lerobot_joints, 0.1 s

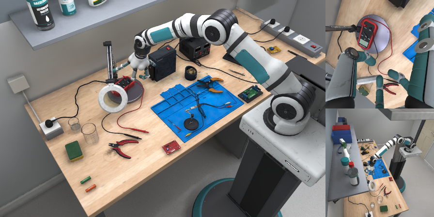R joints 75 56 69 2 39 -150, 261 -712 1117, 9 -26 -96, 29 93 -22, 39, tips 0 -28 132, 113 -36 129, 16 23 132, -16 22 132, -106 -36 135. Torso joints 922. Camera 811 259 2098, -40 -53 -75, -80 60 -1
{"j1.pos": 74.8, "j2.pos": 55.5, "j3.pos": 69.0, "j4.pos": 2.1, "j5.pos": 39.3, "j6.pos": -150.0, "grip.pos": 25, "thumb_x.pos": 0.0, "thumb_y.pos": -27.6, "thumb_z.pos": 132.3, "index_x.pos": 112.5, "index_y.pos": -36.4, "index_z.pos": 129.2, "middle_x.pos": 16.3, "middle_y.pos": 22.6, "middle_z.pos": 132.2, "ring_x.pos": -16.3, "ring_y.pos": 22.3, "ring_z.pos": 132.5, "little_x.pos": -106.0, "little_y.pos": -36.0, "little_z.pos": 134.8, "t1.pos": 922.1}

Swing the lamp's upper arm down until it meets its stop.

{"j1.pos": 75.6, "j2.pos": 53.7, "j3.pos": 74.4, "j4.pos": 1.5, "j5.pos": 38.9, "j6.pos": -149.7, "grip.pos": 25, "thumb_x.pos": 0.0, "thumb_y.pos": -27.6, "thumb_z.pos": 132.1, "index_x.pos": 112.9, "index_y.pos": -36.4, "index_z.pos": 129.3, "middle_x.pos": 16.2, "middle_y.pos": 22.2, "middle_z.pos": 132.0, "ring_x.pos": -16.7, "ring_y.pos": 22.0, "ring_z.pos": 132.7, "little_x.pos": -101.1, "little_y.pos": -35.9, "little_z.pos": 137.2, "t1.pos": 921.6}
